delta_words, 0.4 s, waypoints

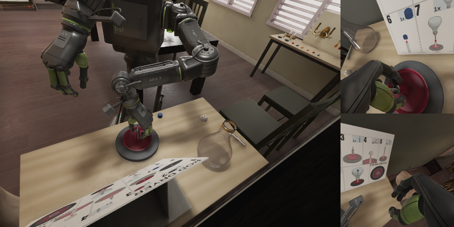R -213 288 345, -1 100 1, -42 0 -91, 19, tips 15 30 124, 24 64 125, 6 64 125, -10 40 66, -21 39 59. L -64 536 399, -20 98 7, -92 -21 33, 28, tips 14 -25 124, 24 -68 126, 6 -69 125, -10 -40 66, -21 -39 59. Base. Camera 1379, 10 71 70, 99 -13 0

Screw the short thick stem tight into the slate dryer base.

R right 0 open 1t499500500i500500500m500499500r500500500l501500500 L ccw 17 close 14t500493500i500510500m500507501r500500499l500501499 B500500500
